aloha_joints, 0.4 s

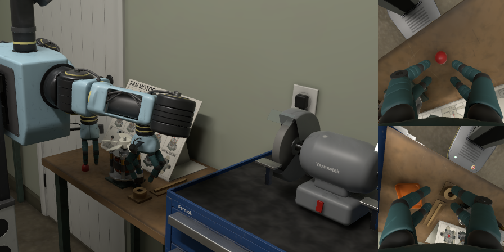R joints 86 75 -105 143 75 -80 -48, 300 -225 103, 0 1 -100, -45 89 1, 37, tips 19 -27 131, 19 27 131, -19 27 131, -19 -27 131. L joints 89 39 -116 129 71 -70 -27, 312 104 47, 0 0 -100, 50 87 0, 38, tips 19 27 131, 19 -27 132, -19 -27 132, -19 27 131. Torso joints 730. Base. Camera -509 -1252 705, 66 68 -32, 73 -68 3
[1.548, 0.684, -2.028, 2.248, 1.243, -1.216, -0.467, 0.34, 0.019, 0.027, 0.131, 0.019, -0.027, 0.132, -0.019, -0.027, 0.132, -0.019, 0.027, 0.131, 1.508, 1.312, -1.826, 2.493, 1.307, -1.390, -0.832, 0.33, 0.019, -0.027, 0.131, 0.019, 0.027, 0.131, -0.019, 0.027, 0.131, -0.019, -0.027, 0.131, 0.730, 0.000, 0.000, 0.000]

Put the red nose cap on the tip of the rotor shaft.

[1.548, 0.683, -2.028, 2.247, 1.243, -1.216, -0.468, 0.34, 0.019, 0.027, 0.131, 0.019, -0.027, 0.132, -0.019, -0.027, 0.132, -0.019, 0.027, 0.132, 1.475, 1.343, -1.852, 2.501, 1.252, -1.366, -0.844, 0.34, 0.019, -0.026, 0.131, 0.019, 0.027, 0.131, -0.019, 0.028, 0.131, -0.019, -0.027, 0.131, 0.730, 0.000, 0.000, 0.000]
